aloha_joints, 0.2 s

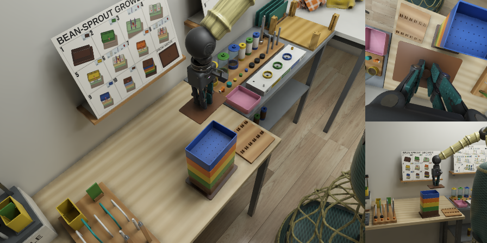R joints 134 12 45 103 -46 -57 75, 692 34 1058, 0 0 -100, 27 96 0, 18. Torso joints 641. Base. Camera 399 642 1767, 34 -54 -77, -89 -45 -8
[2.347, 0.216, 0.779, 1.798, -0.810, -0.995, 1.304, 0.16, 0.641, 0.000, 0.000, 0.000]

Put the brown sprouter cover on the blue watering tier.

[2.362, 0.162, 0.831, 1.778, -0.774, -1.019, 1.329, 0.09, 0.641, 0.000, 0.000, 0.000]
